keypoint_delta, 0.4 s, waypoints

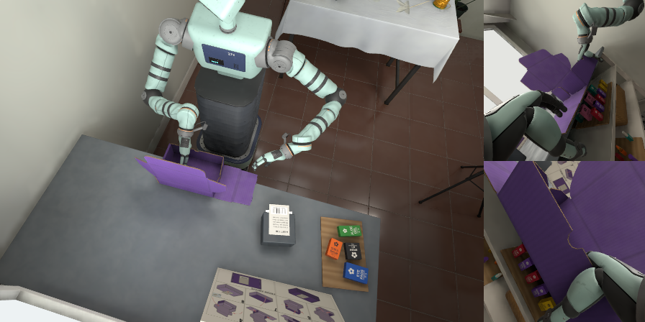R -188 1056 522, -17 98 -12, -4 -13 -99, 81, tips 12 -10 103, 18 89 104, 4 90 105. L 139 1042 490, -44 87 -21, 79 49 37, 57, tips 13 -4 104, 17 -75 105, 3 -74 105. Base. Camera 1863, 5 90 44, 100 -6 0

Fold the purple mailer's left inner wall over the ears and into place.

R499508495502497503502506518t500500500i500499501m502490502 L531586504433472465462433476t500500500i500501500m500500500 B500500500
